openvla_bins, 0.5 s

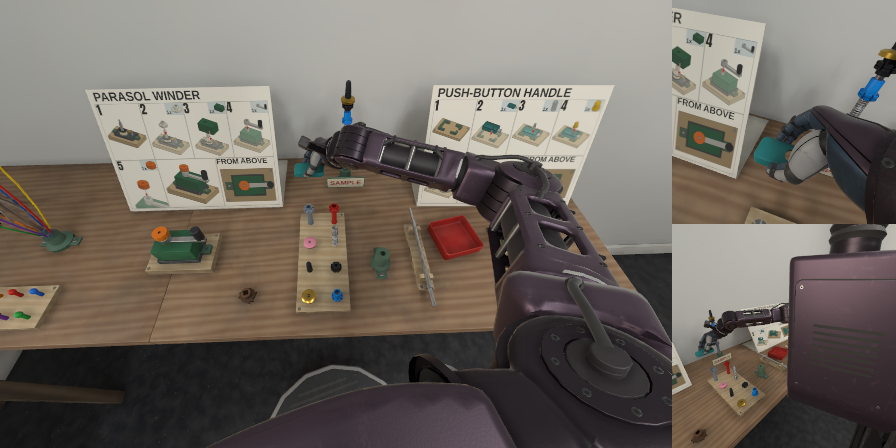R -69 -136 640, -53 46 71, 4 -82 56, 31, tips 12 17 104, 20 60 105, 6 61 105, -8 35 47, -18 35 43. Base. Head -18 55. Camera 1349, 0 -57 -82

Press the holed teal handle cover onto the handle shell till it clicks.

130 130 120 127 124 122 51 128 128 128 128 128 128 128 128 128 128 128 128 128 128 128 128 128 128 128 128
